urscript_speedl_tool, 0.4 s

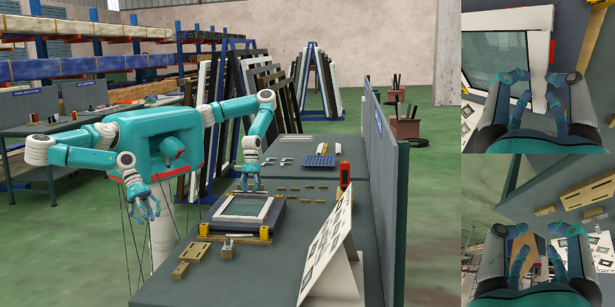R -310 537 1424, 39 82 -43, 91 -40 6, 44, tips 0 -29 123, 28 0 123, 0 29 123, -29 0 123. L 57 607 1892, -7 96 -28, -50 21 84, 34, tips 0 23 122, 25 0 123, 0 -24 123, -26 0 123. Base. Camera 712, -1 22 97, 100 5 0

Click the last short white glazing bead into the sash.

speedl(in_tool([0.000, 0.000, 0.000, 0.00, 0.00, 0.00]), a=5) # right
rq_move(166) # right
set_thumb([0.000, 0.000, 0.000]) # right
set_index([0.000, 0.000, 0.000]) # right
set_middle([0.000, 0.000, 0.000]) # right
set_ring([0.000, 0.000, 0.000]) # right
speedl(in_tool([-0.002, 0.002, 0.012, -0.02, 0.02, -0.01]), a=5) # left
rq_move(216) # left
set_thumb([0.000, 0.000, 0.000]) # left
set_index([0.000, 0.000, 0.000]) # left
set_middle([0.000, 0.000, 0.000]) # left
set_ring([0.000, 0.000, 0.000]) # left
set_base([0.000, 0.000, 0.000])
